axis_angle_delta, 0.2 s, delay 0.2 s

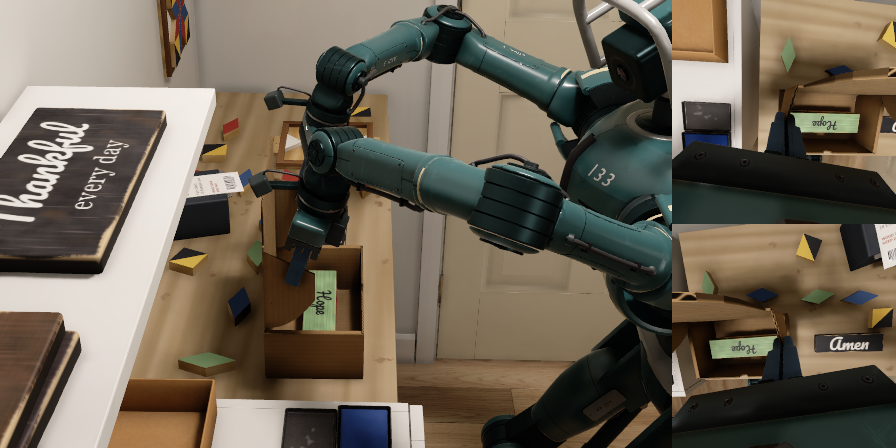R 542 -113 192, 29 5 -96, 15 -99 0, 2. L 541 116 187, 28 -5 -96, -17 -99 0, 2. Base. Camera 454 1275 978, 2 -85 -52, -100 -3 0

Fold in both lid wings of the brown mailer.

right position: -1.6 1.0 -0.9; rotation: 0.06 -0.51 -0.86 15.9; gripper: 0.0
left position: -1.5 -1.0 -0.9; rotation: -0.09 -0.54 0.84 16.1; gripper: 0.0
base: 0.0 0.0 0.0
